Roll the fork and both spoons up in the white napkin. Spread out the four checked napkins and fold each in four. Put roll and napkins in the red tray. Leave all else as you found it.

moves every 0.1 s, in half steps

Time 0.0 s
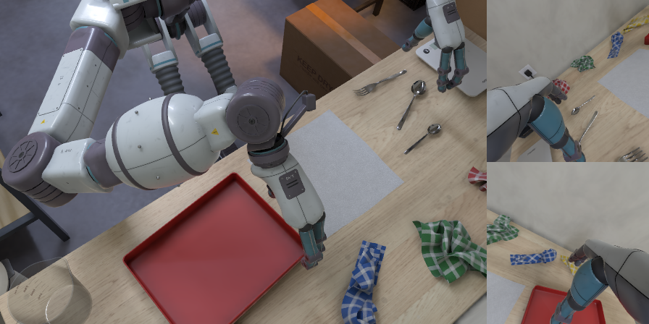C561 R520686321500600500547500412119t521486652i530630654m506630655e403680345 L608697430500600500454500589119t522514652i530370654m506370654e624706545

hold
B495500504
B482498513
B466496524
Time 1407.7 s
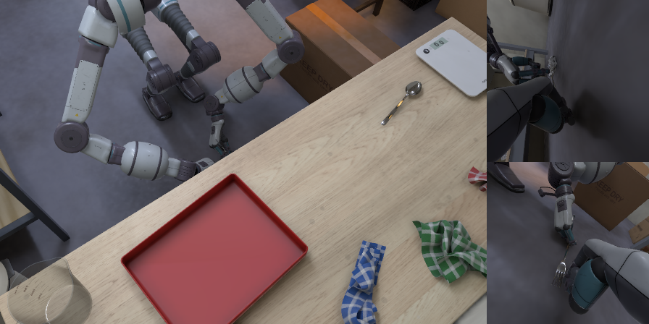C561 R451933475496600495569506572000t530555600i526560654m508554593e341821460 L479943516563569466547500588000t519431644i529450649m504432656e546834584

hold
hold
hold
hold
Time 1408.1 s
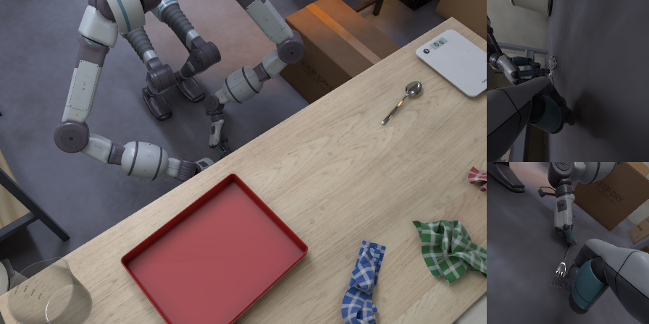C561 R451933475496600495569506572000t530555600i526560654m508554593e341821460 L479943516563569466547500588000t519431644i529450649m504432656e546834584

hold
hold
hold
hold
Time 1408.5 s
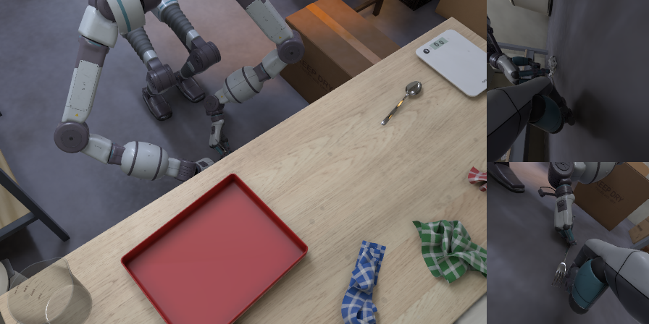C561 R451933475496600495569506572000t530555600i526560654m508554593e341821460 L479943516563569466547500588000t519431644i529450649m504432656e546834584

hold
hold
hold
hold
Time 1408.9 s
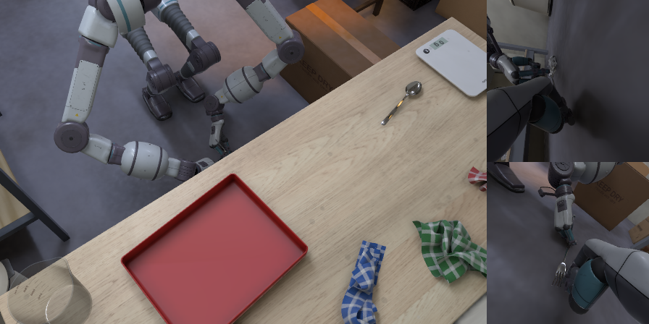C561 R451933475496600495569506572000t530555600i526560654m508554593e341821460 L479943516563569466547500588000t519431644i529450649m504432656e546834584

hold
hold
hold
hold
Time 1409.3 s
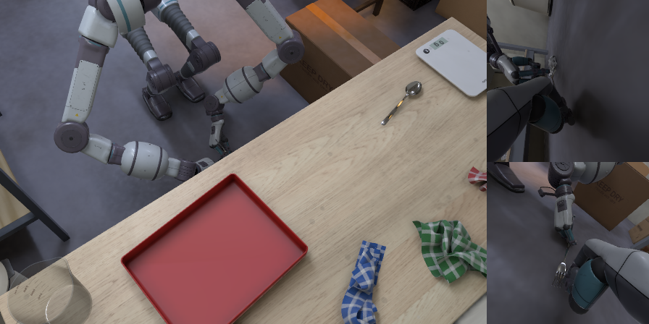C561 R451933475496600495569506572000t530555600i526560654m508554593e341821460 L479943516563569466547500588000t519431644i529450649m504432656e546834584

hold
hold
hold
hold
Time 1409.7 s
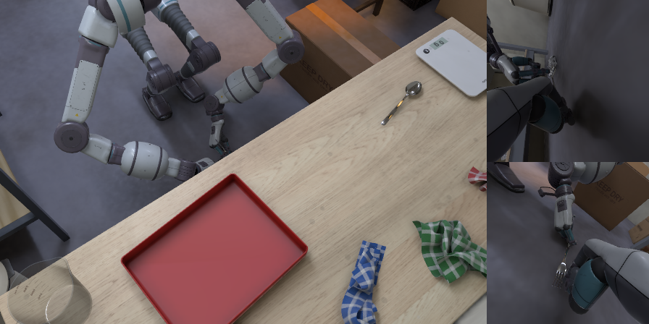C561 R451933475496600495569506572000t530555600i526560654m508554593e341821460 L479943516563569466547500588000t519431644i529450649m504432656e546834584

hold
hold
hold
hold
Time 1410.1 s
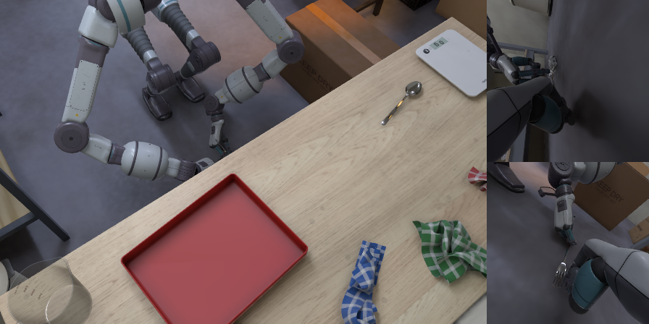C561 R451933475496600495569506572000t530555600i526560654m508554593e341821460 L479943516563569466547500588000t519431644i529450649m504432656e546834584

hold
hold
hold
hold
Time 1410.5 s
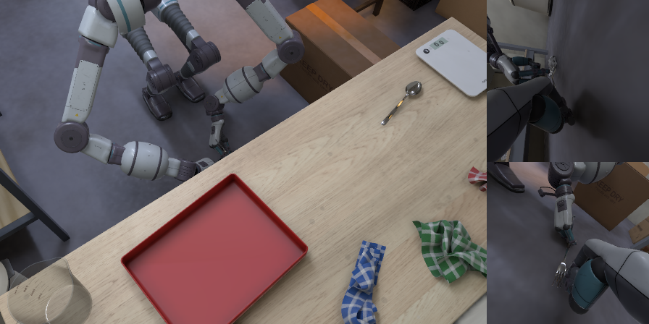C561 R451933475496600495569506572000t530555600i526560654m508554593e341821460 L479943516563569466547500588000t519431644i529450649m504432656e546834584

hold
hold
hold
hold
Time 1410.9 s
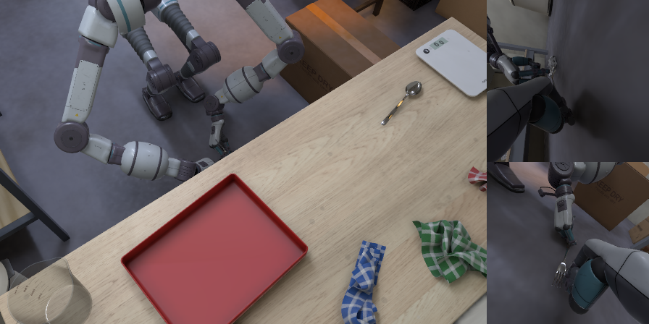C561 R451933475496600495569506572000t530555600i526560654m508554593e341821460 L479943516563569466547500588000t519431644i529450649m504432656e546834584

hold
hold
hold
hold
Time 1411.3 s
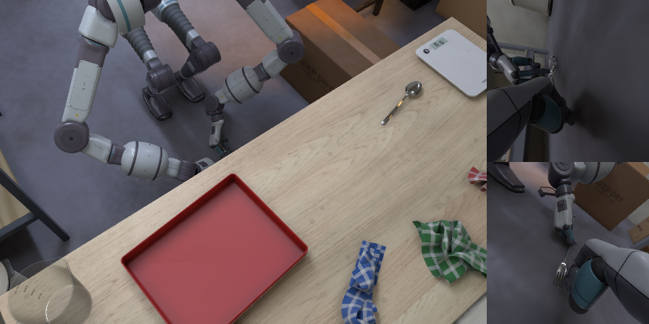C561 R451933475496600495569506572000t530555600i526560654m508554593e341821460 L479943516563569466547500588000t519431644i529450649m504432656e546834584

hold
hold
hold
hold
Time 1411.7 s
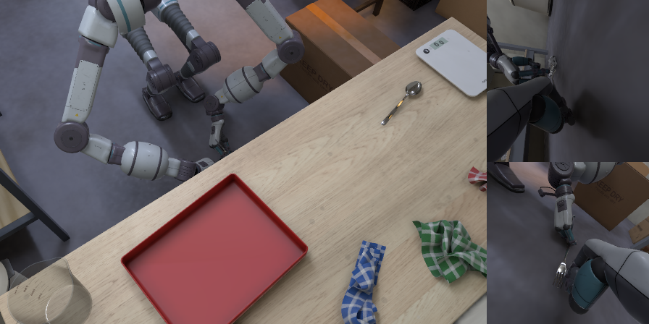C561 R451933475496600495569506572000t530555600i526560654m508554593e341821460 L479943516563569466547500588000t519431644i529450649m504432656e546834584

hold
hold
hold
hold
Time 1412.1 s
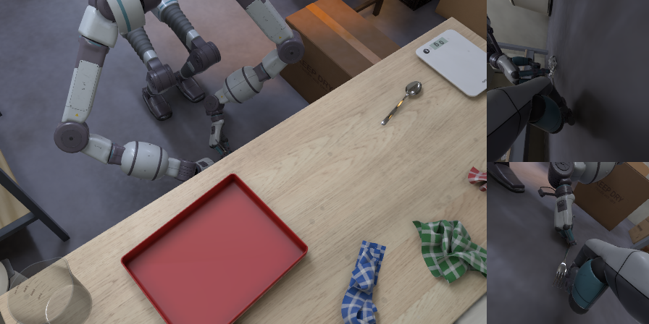C561 R451933475496600495569506572000t530555600i526560654m508554593e341821460 L479943516563569466547500588000t519431644i529450649m504432656e546834584

hold
hold
hold
hold
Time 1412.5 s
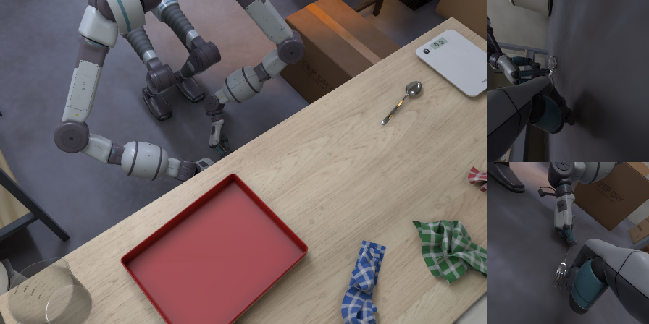C561 R451933475496600495569506572000t530555600i526560654m508554593e341821460 L479943516563569466547500588000t519431644i529450649m504432656e546834584

R503516508502506500500
R506530517502510498500
R510538523502512496500
R508534519502512496500
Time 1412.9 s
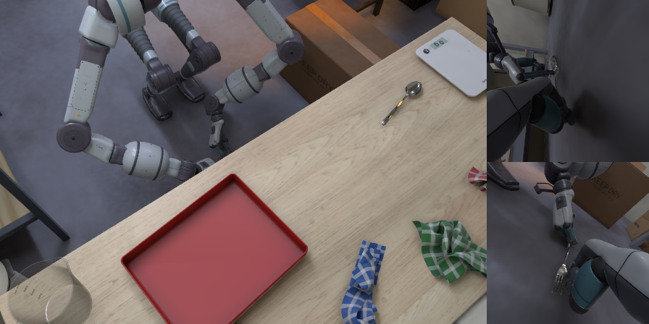C561 R452938478496600497573505568000t530555600i526560654m508554593e342825462 L479943516564569466547500588000t519431644i529450649m504431656e546834584

R505522513
hold
Ri500501500
hold
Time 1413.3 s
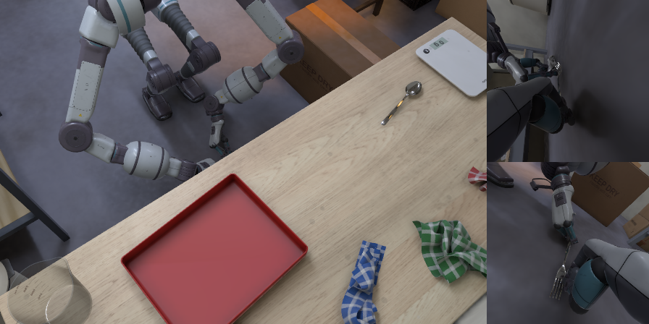C561 R453941479497600498575504566000t530554600i526559653m508554593e343826464 L479944516564569467547499588000t519431644i529450649m504431656e546835584

hold
R500514500i499502501
R500524500
R500530500i499501500
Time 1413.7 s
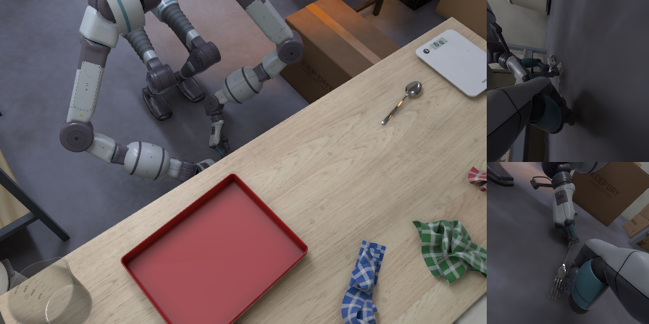C561 R453942479497600498575503566000t530554600i526559654m508554593e343827465 L479944516564569467547499588000t519431644i529450649m504431656e545835583

R500528498
R496524498i500501500
hold
Ri499505502
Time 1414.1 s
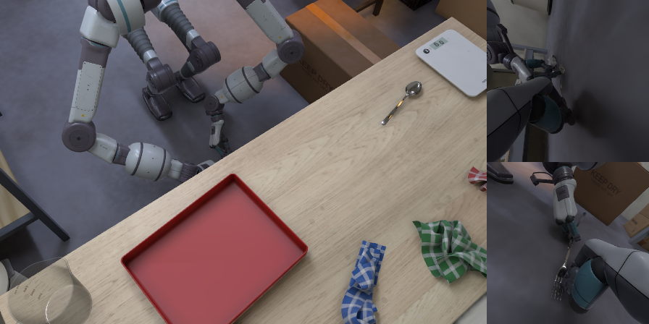C561 R453945479497600498575503566000t530555600i527552650m508554593e344828465 L479943515564570467547499588000t519431644i529450649m504430656e546834584

Ri498507503
Ri498508504
Ri498509504
Ri498510504
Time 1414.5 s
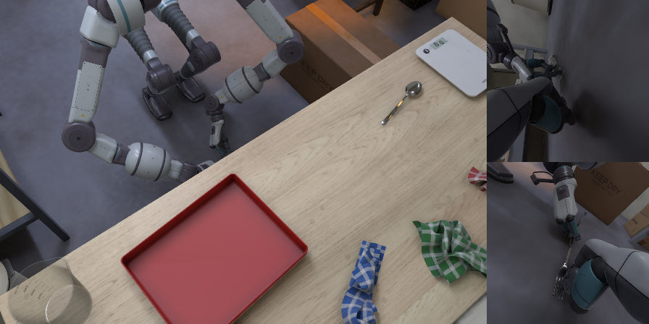C561 R453945479497600498575504566000t530554600i527553651m508554593e344828465 L479943516563570467547500588000t519431644i529450649m504430656e546834584

Ri498511504
Ri498512504
Ri497513504
R498516504
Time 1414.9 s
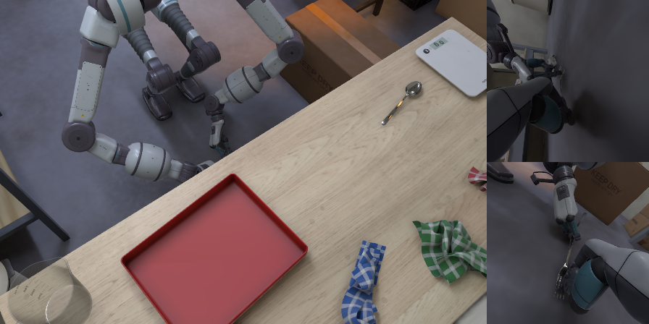C561 R453945479497600498575504566000t530554600i527554652m508554593e344828465 L479943516563570467546500589000t519431644i529450649m504430656e546834584

Ri497513504
R495518506
R493520507i497514505
Ri497515505
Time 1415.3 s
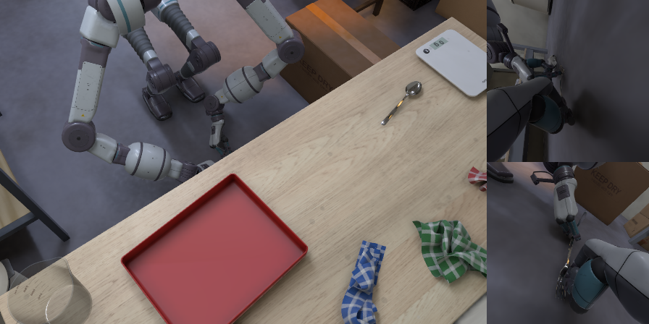C561 R453945479498600497575504566000t530555600i527554651m508554593e344828465 L479943516564570467546500589000t519431644i529450649m504430656e546834584

hold
R493520507i497516504
hold
Ri497517504
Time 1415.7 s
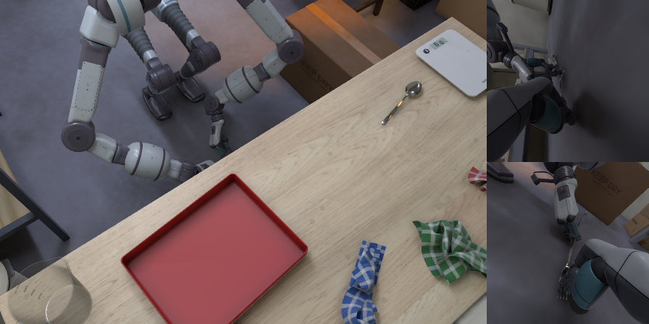C561 R453945479497600497575504566000t530554600i526556652m508554593e344828465 L479943516564570467546500589000t519431644i529450649m504430656e546834584

Ri497517504
hold
Ri497517504
Ri497518504
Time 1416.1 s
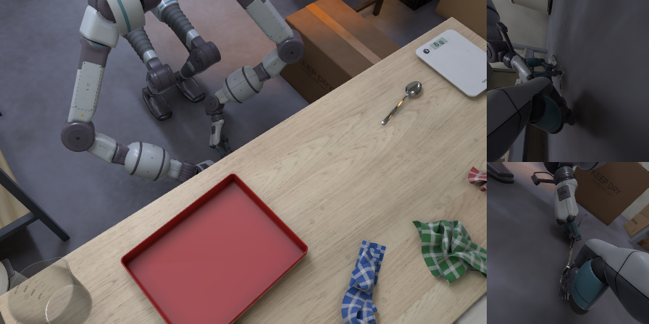C561 R453945479498600497575504566000t530553600i526557653m508554593e344828465 L479943516564570467546500589000t519431644i529450649m504430656e546834584

hold
R497522506i497519504
R497524506
R497526506e510506503
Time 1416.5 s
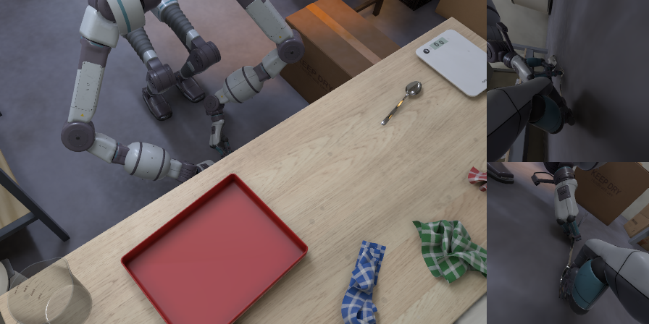C561 R453945479498600498575503566000t530553600i526557653m508554593e344828465 L479943516564570467546500589000t519431644i529450649m504430656e546834584

Ri496520504
R495528506
Ri496521505
hold
